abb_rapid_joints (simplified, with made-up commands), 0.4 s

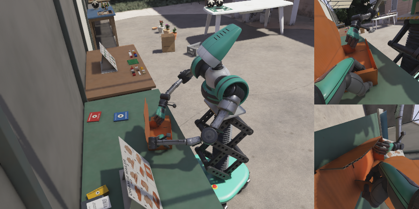R joints 22 55 -42 120 51 -37 -53, 460 -117 35, 61 -1 -79, 5 100 3, 0, tips 16 34 107, 20 48 107, 6 45 63, -10 43 56, -22 42 50. L joints 51 27 -43 63 97 -100 -64, 442 133 34, -48 -8 -87, 10 98 -14, 4, tips 15 -31 124, 21 -49 124, 5 -51 123, -13 -53 121, -28 -67 109. Torso joints 253. Base. Camera 722 1332 1122, -16 -83 -53, -97 24 -8
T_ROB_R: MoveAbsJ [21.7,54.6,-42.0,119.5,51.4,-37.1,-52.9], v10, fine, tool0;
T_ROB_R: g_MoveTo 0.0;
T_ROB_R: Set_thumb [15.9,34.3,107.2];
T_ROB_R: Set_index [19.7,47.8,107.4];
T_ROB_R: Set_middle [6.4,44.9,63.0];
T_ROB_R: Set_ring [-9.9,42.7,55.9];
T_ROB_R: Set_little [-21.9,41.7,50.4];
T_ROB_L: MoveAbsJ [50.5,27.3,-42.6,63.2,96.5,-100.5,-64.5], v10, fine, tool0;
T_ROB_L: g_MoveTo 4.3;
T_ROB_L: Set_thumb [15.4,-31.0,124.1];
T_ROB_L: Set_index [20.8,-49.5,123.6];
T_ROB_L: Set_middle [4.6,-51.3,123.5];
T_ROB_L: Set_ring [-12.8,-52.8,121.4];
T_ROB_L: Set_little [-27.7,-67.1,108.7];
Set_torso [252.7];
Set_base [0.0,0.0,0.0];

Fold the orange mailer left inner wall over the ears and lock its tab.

T_ROB_R: MoveAbsJ [22.0,54.3,-42.3,118.8,51.6,-37.1,-53.3], v20, fine, tool0;
T_ROB_R: Set_thumb [18.7,49.3,96.2];
T_ROB_R: Set_index [24.9,28.8,90.3];
T_ROB_R: Set_ring [-10.0,42.9,55.8];
T_ROB_R: Set_little [-21.5,41.7,50.3];
T_ROB_L: MoveAbsJ [52.0,24.5,-43.5,55.8,96.5,-101.6,-65.1], v80, fine, tool0;
T_ROB_L: g_MoveTo 0.0;
T_ROB_L: Set_thumb [17.1,-50.7,117.7];
T_ROB_L: Set_index [20.0,-44.2,121.5];
T_ROB_L: Set_middle [4.5,-49.9,122.5];
T_ROB_L: Set_ring [-12.1,-50.3,120.4];
T_ROB_L: Set_little [-27.5,-66.7,108.7];
Set_base [-0.1,-0.1,0.0];
